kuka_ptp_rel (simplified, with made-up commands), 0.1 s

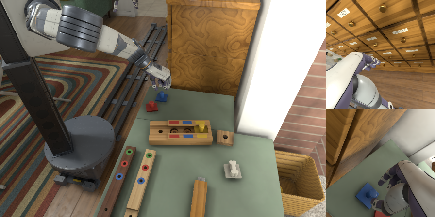R joints -41 111 9 129 34 -52 103, 444 -377 62, 0 0 -100, 93 -37 0, 19, tips 15 23 124, 15 70 126, 6 44 74, -10 40 66, -22 39 59. L joints 100 39 -82 132 68 -97 90, 442 91 255, 0 0 -100, -100 0 0, 96, tips 15 12 123, 21 -106 124, 4 -106 125, -13 -107 122, -28 -104 102. Torso joints 626. Camera 146 -1126 693, 27 68 -68, 92 -39 -2

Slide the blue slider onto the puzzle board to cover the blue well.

R: PTP_REL {A1 -2.92, A2 0.15, A3 1.39, A4 -0.69, A5 -1.67, A6 0.22, A7 1.34}
R: GRIP(18.5)
L: PTP_REL {A1 -0.02, A2 -0.05, A3 -0.03, A4 -0.07, A5 -0.02, A6 0.01, A7 -0.02}
